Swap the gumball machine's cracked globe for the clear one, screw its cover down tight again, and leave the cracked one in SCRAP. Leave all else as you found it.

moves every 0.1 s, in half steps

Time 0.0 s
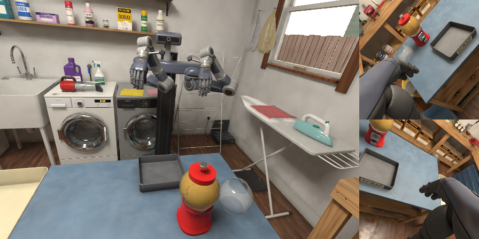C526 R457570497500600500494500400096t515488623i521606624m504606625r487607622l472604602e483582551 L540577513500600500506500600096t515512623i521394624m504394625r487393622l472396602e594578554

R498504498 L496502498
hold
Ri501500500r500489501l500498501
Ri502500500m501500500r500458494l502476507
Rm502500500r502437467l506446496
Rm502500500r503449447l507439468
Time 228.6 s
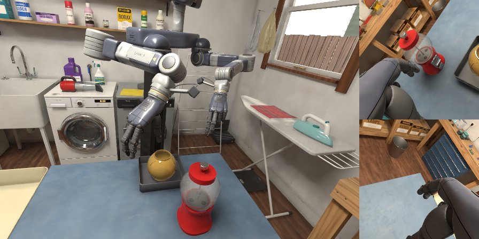C526 R484577361500600501435500424090t515494625i524599626m506599626r490540565l479539559e429517424 L546591432499600500524500597096t515513623i524394624m506394625r490460566l479461560e596530523

hold
hold
hold
hold
hold
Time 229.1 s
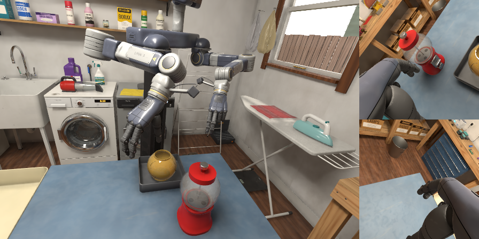C526 R484577361500600500435500424090t515494625i524599626m506599626r490540565l479539559e429517424 L546591432500600500524500597096t515513623i524394624m506394625r490460566l479461560e596530523

hold
hold
hold
hold
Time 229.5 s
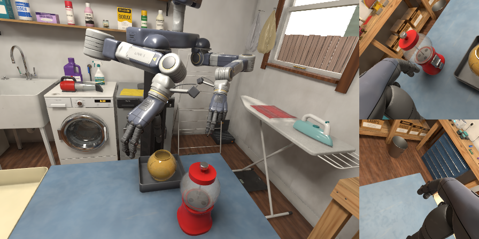C526 R484577361500600501435500424090t515494625i524599626m506599626r490540565l479539559e429517424 L546591432500600500524500597096t515513623i524394624m506394625r490460566l479461560e596530523

hold
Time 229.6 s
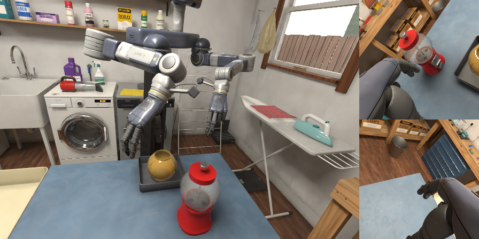C526 R484577361500600500435500424090t515494625i524599626m506599626r490540565l479539559e429517424 L546591432500600500524500597096t515513623i524394624m506394625r490460566l479461560e596530523

hold
hold
hold
hold
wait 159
done
